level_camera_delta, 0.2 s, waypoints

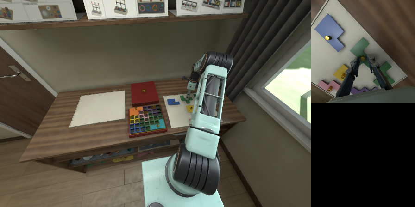R 292 680 655, 0 100 0, 38 0 93, 29. Base. Camera 734, 0 77 64, 100 0 0

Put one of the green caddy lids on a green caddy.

R500506500500500500500 B500500500
